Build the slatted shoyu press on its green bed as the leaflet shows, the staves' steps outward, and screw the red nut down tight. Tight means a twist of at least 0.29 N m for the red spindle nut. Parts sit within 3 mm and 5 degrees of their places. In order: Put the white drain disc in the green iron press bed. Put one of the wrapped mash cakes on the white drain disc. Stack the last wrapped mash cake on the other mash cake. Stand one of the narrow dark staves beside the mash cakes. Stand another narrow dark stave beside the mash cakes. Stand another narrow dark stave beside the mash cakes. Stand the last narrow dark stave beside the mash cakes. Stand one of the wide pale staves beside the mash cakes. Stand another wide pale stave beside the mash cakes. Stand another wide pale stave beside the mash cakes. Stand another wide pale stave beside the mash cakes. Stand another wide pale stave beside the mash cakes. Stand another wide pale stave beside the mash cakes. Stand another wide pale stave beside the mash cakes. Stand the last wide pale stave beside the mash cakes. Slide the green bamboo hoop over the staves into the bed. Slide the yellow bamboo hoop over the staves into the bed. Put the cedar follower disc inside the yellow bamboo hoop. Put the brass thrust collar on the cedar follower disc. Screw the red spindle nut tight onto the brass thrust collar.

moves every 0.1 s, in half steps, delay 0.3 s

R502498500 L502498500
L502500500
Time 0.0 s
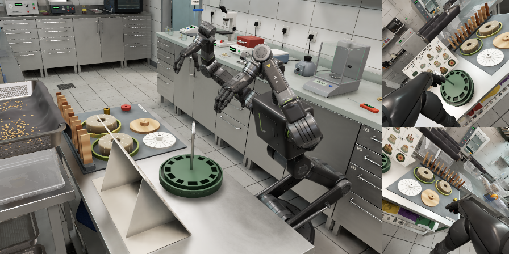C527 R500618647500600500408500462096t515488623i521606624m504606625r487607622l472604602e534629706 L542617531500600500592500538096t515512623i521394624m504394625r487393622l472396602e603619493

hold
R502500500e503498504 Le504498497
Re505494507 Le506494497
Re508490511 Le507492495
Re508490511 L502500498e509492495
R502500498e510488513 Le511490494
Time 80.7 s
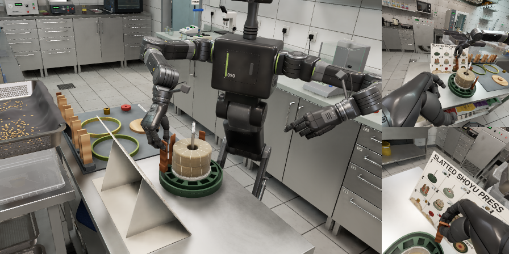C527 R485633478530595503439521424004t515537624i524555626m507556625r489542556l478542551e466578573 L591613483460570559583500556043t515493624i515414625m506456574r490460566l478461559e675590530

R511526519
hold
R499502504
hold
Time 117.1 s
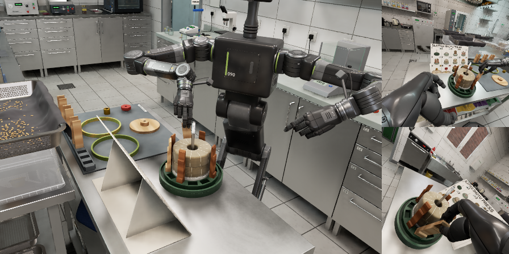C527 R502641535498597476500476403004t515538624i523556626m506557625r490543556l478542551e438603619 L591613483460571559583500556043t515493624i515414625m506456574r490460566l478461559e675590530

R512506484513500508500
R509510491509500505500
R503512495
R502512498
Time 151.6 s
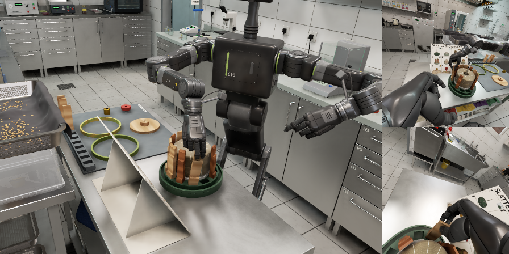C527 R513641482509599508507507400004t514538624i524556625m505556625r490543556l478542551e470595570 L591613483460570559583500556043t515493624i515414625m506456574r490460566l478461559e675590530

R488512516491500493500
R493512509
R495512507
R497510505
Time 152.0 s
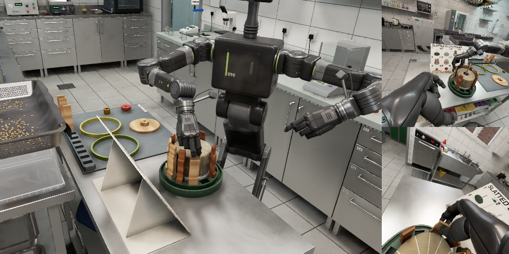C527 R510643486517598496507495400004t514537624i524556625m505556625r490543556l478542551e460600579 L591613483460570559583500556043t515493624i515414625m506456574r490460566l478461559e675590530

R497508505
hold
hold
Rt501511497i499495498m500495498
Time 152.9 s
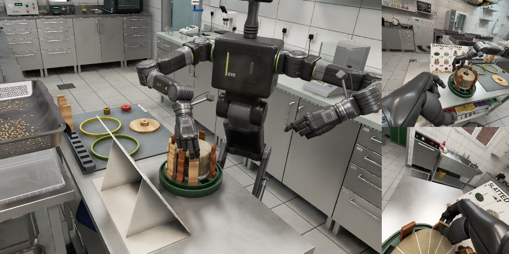C527 R509645487518598495507494400005t514536625i524556625m505556625r490543556l478542551e458603582 L591613483460570559583500556043t515493624i515414625m506456574r490460566l478461559e675590530

R487432512500506500500t500493499i500507500m500507500r500499504l501498502e489462506
R471412522500516500500l500499503e480450513
R438436547500534500500t501496500m501504500r500498507l500498505
R407474569500548500500l500499503
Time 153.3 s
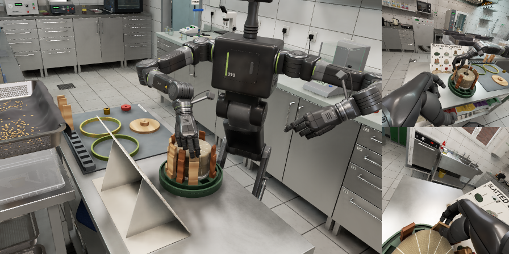C527 R509643487518598496507494400010t514534625i524559625m505559625r490543556l478542551e458601581 L591613483460570559583500556043t515493624i515414625m506456574r490460566l478461559e675589530

R388500582500558500500r500501503
R386504584500562500500r500500502l501500502
R386506582502562500500r500500502e459496580
R388506582502560500500e466494575
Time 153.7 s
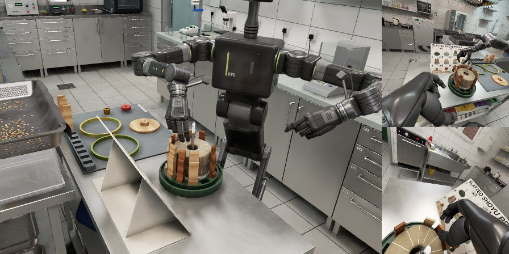C527 R498631494517598492486494401022t515528624i524565625m506565625r490541563l478540556e450595589 L591613483460570559583500556043t515493624i515414625m506456574r490460566l478461559e675589530

R388506580502560500500r500499501l500500502e472496573
R388508582502562500500e477502570
R386506582500562500500e483496565
R386506582500562500500e485496565
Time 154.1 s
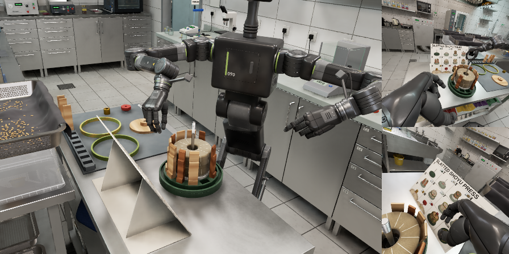C527 R475632510512598485447494416022t515528625i524565625m506565625r490541565l479540558e441594606 L591613483460570559583500556043t515493624i515414625m506456574r490460566l478461559e675589530

R388508582502560500500e488498560
R388506582502562500500e491498554
R388506580502562502500e494494545
R388506580502560502500
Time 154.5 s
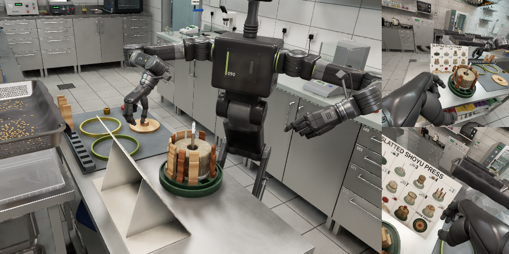C527 R452633525506598481417494445022t515528625i524565625m506565625r490540566l478540559e437594620 L591613483460570559583500556043t515493624i515414625m506456574r490460566l478461559e675589530

R390504580502560500500
R390506580500560500500
R388506580500562500500
R388506580500562502500
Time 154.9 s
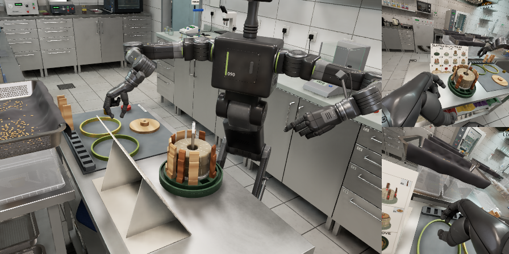C527 R429635541498598482401495485022t515528625i524565625m506565625r490540566l478540560e435593630 L591613483460570559583500556043t515493624i515414625m506456574r490460566l478461559e675589530

R390504578500560500500e499494510
R392504578502560500500e500496502
R390504580502560500500e499494492
R390506578500562502500
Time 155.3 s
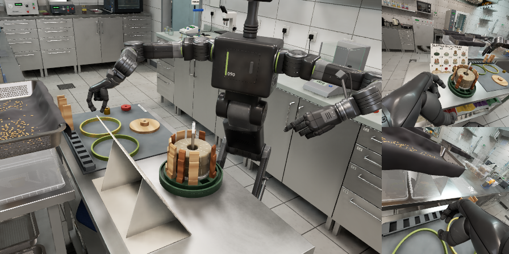C527 R406636556491598484404495527022t515528625i524565625m506565625r490540566l478540560e435594636 L591613483460570559583500556043t515493624i515414625m506456574r490460566l478461559e675589530

R390504578500560502500
R395506573500558502500
R421526555500544502500
R450546535500528502500
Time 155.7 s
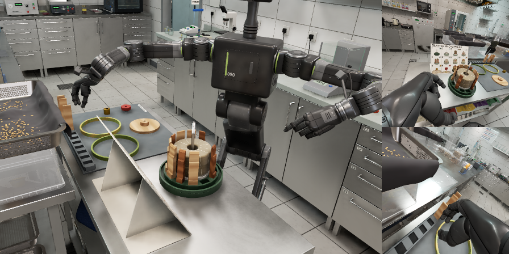C527 R382638571486598490424496564022t515528625i524565625m506565625r490540566l478540560e435593635 L591613483460570559583500556043t515493624i515414625m506456574r490460566l478461559e675590530

R478550517502512502500
R493540507
R500520500
R502506500500500500500
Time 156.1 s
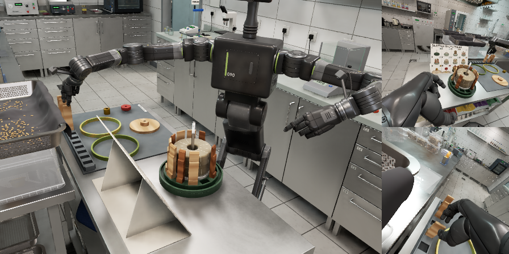C527 R365643583483598495448496585022t515528625i524565625m506565625r490540566l478540560e435595627 L590613483460571559583500556043t515493624i515414625m506456574r490460566l478461559e675590530

R502498500
hold
hold
hold
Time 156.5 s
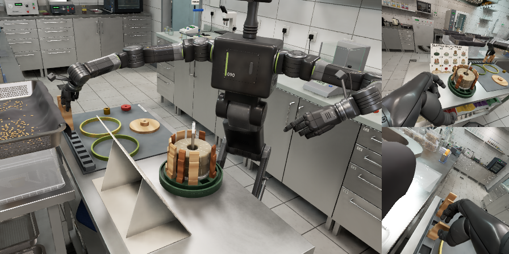C527 R364649584483598496449495586022t515528625i524565625m506565625r490540566l478540560e436597625 L590613483460571559583500556043t515493624i515414625m506456574r490460566l478461559e675590530

hold
R504498499
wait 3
Rt500504500i499498500m500497500
Rt500506500i499496500m500495500
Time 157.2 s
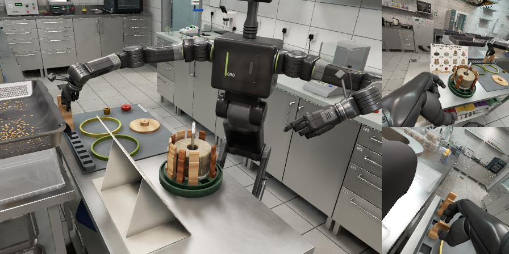C527 R365649583483598496449495586022t515528625i524565625m506565625r490540566l478540560e436597625 L590613483460571559583500556043t515493624i515414625m506456574r490460566l478461559e675590530

Rt500506500i500496500m500495500
Rt500505500i500496500m500495500
Rt500505500i500496500m500495500
Rt500505500i500496500m500495500
R502494502t500501499i500495500m500499499
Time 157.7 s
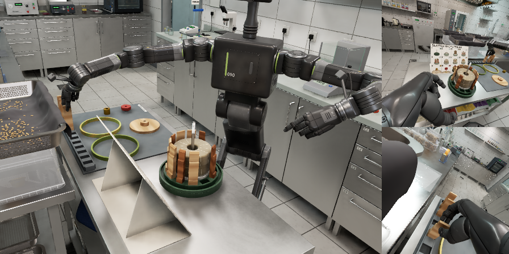C527 R365649583483598496449495586012t515534625i524561625m506560625r490540566l478540560e436597625 L590613483460571559583500556043t515493624i515414625m506456574r490460566l478461559e675590530

R502480502t500500499i500497500m500500499
R504462501t501511497i499497499m499495498l501500499
R517434492498492500500t502520494i499495498m499491497r500500497l501500497
R538412481498480498500t503525491i498492496m499488495e492464531
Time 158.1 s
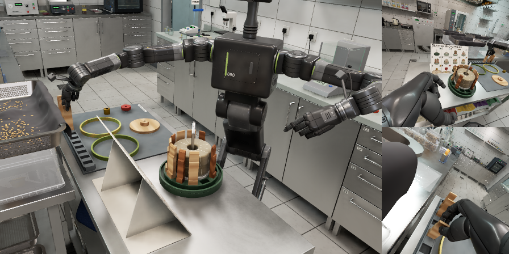C527 R365648583483598496449495586007t515535625i524557626m507558626r490540566l478540560e436597625 L590613483460571559583500556043t515493624i515414625m506456574r490460566l478461559e675590530

R564408463497464496500t502522491i498490496r500500497l500500497
R584418450499452494500i498489495m499488494r500500497l500500498
R597426442499446494500i498489496l501500498
R597426440499444494500r500500497l501501498
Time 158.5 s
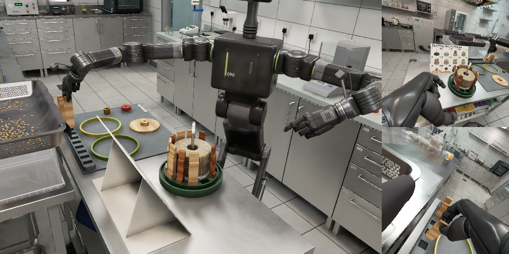C527 R369635580484598493442496581004t516539625i524558625m506557626r490540563l479540557e435593629 L590613483460571559583500556043t515493624i515414625m506456574r490460566l478461559e675590530

R597428440499444494500
R596428438501444494500r500501497l500500498e499476496
R598434438501444494500e498476486
R602438431501444492500t501521491l500500498e501478476
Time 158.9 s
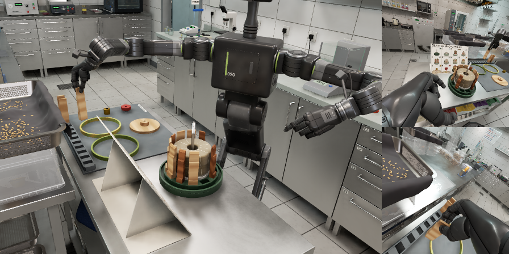C527 R389620569490599488416498554004t516539624i523558625m505557626r490540560l479540554e434589636 L591613483460570559583500556043t515493624i515414625m506456574r490460566l478461559e675589530

R604450431503442492500e502486469
R605456427503440494500r500501499l500501499e503484461
R605470425503440494500e505486451
R606478421503442494500e507490447
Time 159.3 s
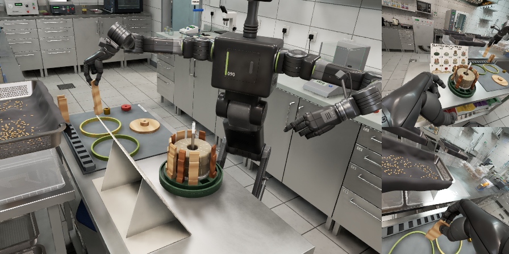C527 R409607556500599487402502518004t515539624i523558625m505557626r490541558l479540552e435585634 L591613483460570559583500556043t515493624i515414625m506456574r490460566l478461559e675589530

R606488421503442495500r499501499l500501499e510490440
R606492421503442495500
R606498419503442495500
R608500419503442495500
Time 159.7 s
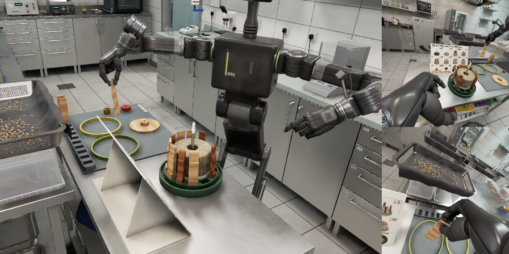C527 R431602541508599492403506477004t515539624i523558625m505557626r490541557l478541551e436582624 L591613483460570559583500556043t515493624i515414625m506456574r490460566l478461559e675589530

R608498419506442497500
R606496421506442497500e532492423
R606496421504442497500e538488422
R608496420504442499500
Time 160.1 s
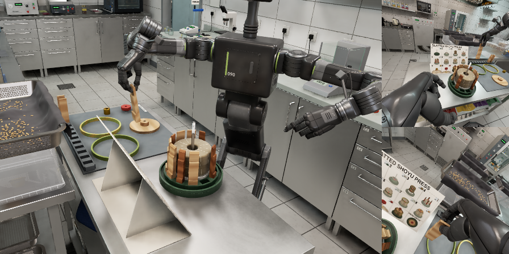C527 R454601525512599500420509440004t515539624i523558625m505557626r490542556l478542551e439581610 L591613483460570559583500556043t515493624i515414625m506456574r490460566l478461559e675589530

R608498420504442499500
R610498422504440499500
R613500426504438501500
R614498432504436501500
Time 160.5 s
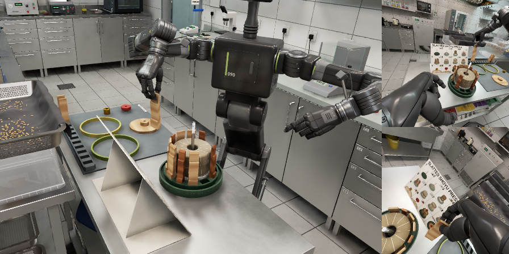C527 R476601509511599509451513414004t515539624i523558625m505557626r490542556l478542551e447579594 L591613483460570559583500556043t515493624i515414625m506456574r490460566l478461559e675589530

R615498440504434501500e582486424
R614496448505434503500t500521492r500501500
R613498456503434506500
R612502462503434504500
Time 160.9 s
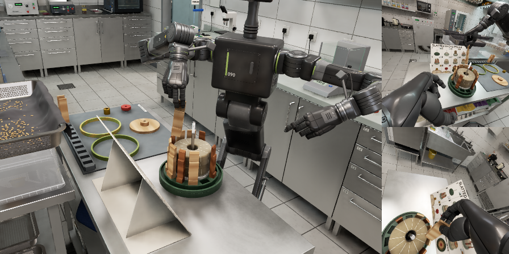C527 R499601494504599517492517402004t515539624i523558625m505557626r490542556l478542551e462578577 L591613483460570559583500556043t515493624i515414625m506456574r490460566l478461559e675589530

R601526470503440504500
R582556479503450504500e568508468
R545594492501470504500e521514489
R510616503e484540502
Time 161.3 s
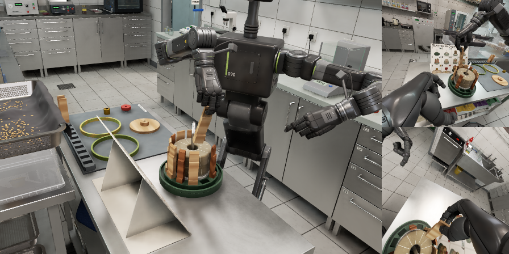C527 R522602485493598519536521409004t515538625i523557625m505557626r490543556l478542550e480576564 L591613483460570559583500556043t515493624i515414625m506456574r490460566l478461559e675589530

R491628511e469560508
R490622514
R493588511
R497552508
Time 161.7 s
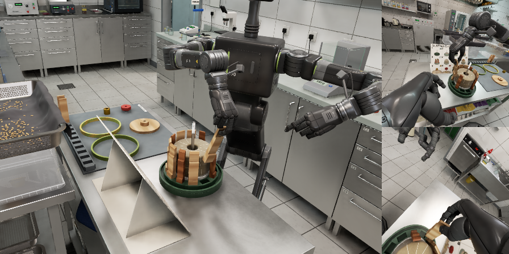C527 R530621483487597518552523417004t515538625i523557625m505557626r490543556l478542550e487579561 L591613483460570559583500556043t515493624i515414625m506456574r490460566l478461559e675589530

R497526506
hold
hold
hold
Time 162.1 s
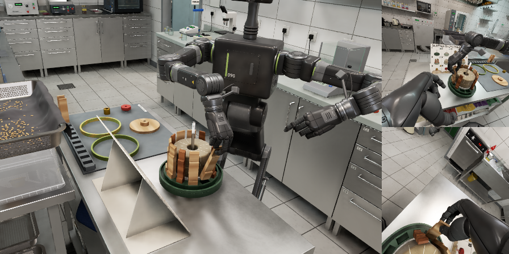C527 R529638485487597518551522417004t515538625i523557625m505557626r490543556l478542550e483590562 L591613483460570559583500556043t515493624i515414625m506456574r490460566l478461559e675590530

hold
Ri498489495
R499496504
hold
hold
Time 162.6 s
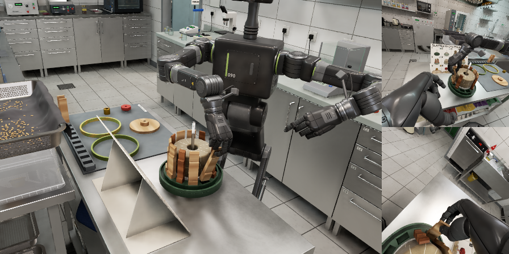C527 R529639485487597518551522417004t515538625i523557625m505557626r490543556l478542550e482591563 L591613483460570559583500556043t515493624i515414625m506456574r490460566l478461559e675590530

hold
R499504506500494500500
R499508510500490502500
R501510510500492502500
R503506506
